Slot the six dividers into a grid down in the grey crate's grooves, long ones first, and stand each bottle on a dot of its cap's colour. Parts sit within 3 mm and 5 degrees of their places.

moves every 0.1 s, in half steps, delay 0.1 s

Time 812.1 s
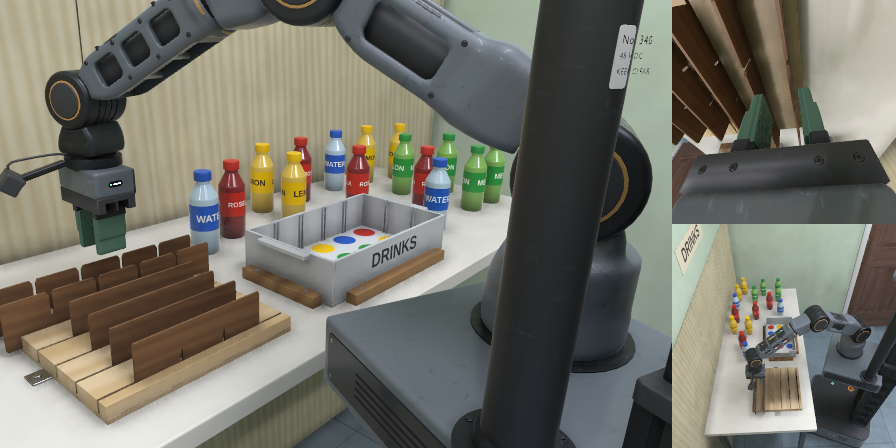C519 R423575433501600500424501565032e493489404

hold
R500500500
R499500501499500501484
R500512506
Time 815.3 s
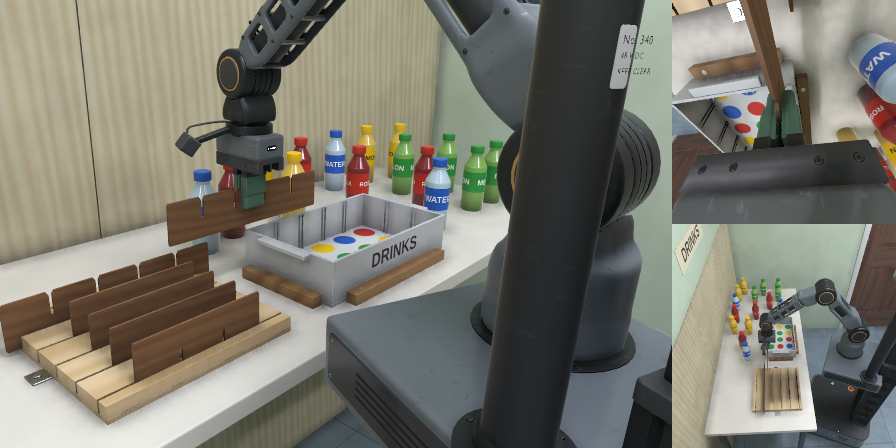C519 R473567466500600499424500566003e520469415

R597496560
R598496558
R595498558
R581502549
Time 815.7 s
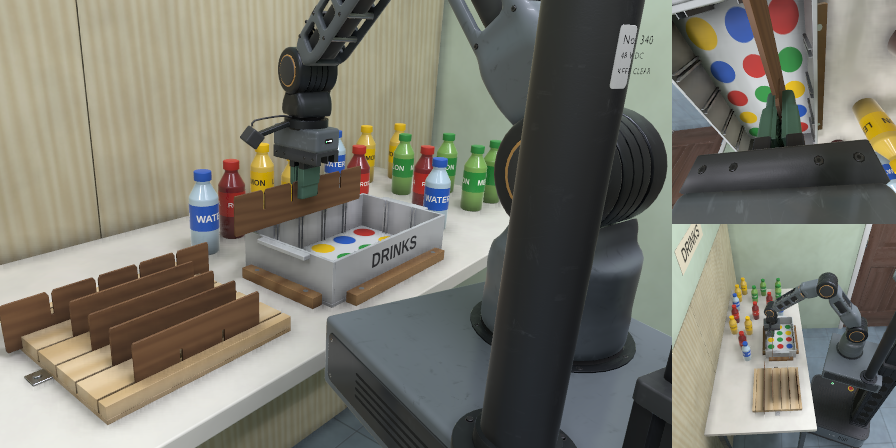C519 R493567478500600499424500566002e529467420

R560510536
R535510522
R514506509
hold
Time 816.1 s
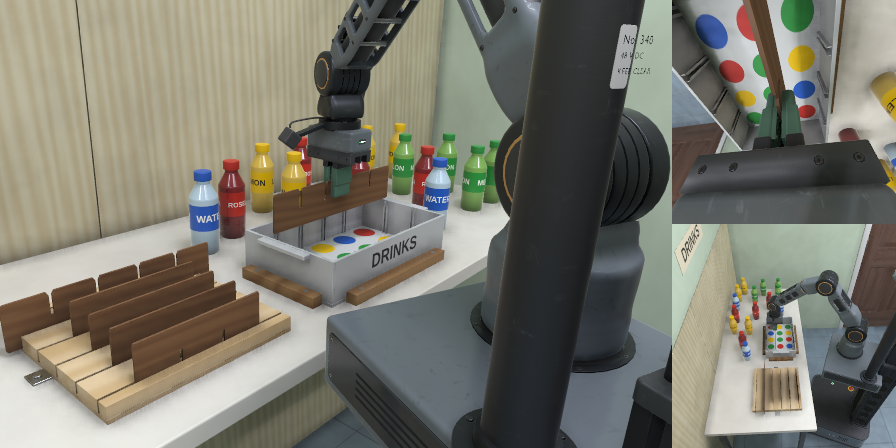C519 R505568485500600499424501566002e534468424

R500500500
hold
R500496500
R500490497
R499490496
